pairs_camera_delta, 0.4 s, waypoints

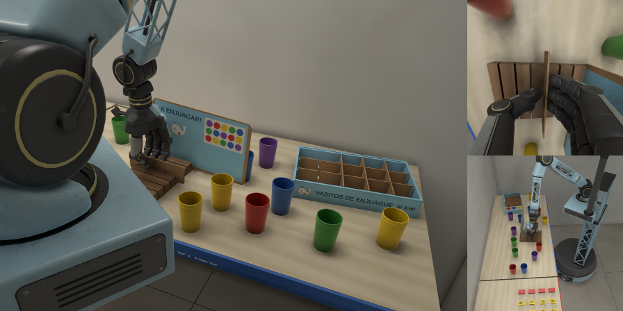R -244 10 1034, 0 83 56, 43 -51 74, 9, tips 0 -17 175, 30 14 178, 0 14 177, -30 14 178. Base. Camera 584, 5 -87 -49

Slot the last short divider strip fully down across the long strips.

position x=+0 y=+0 z=+1 rotation rx=+0.0 ry=+0.2 rz=+0.4 grip=-9 thumb thumb_x=+0 thumb_y=+6 thumb_z=+0 index index_x=+0 index_y=-6 index_z=+1 middle middle_x=+0 middle_y=-6 middle_z=+1 ring ring_x=+0 ring_y=-5 ring_z=+0 | base forward=+0 left=+0 turn_left=+0.0
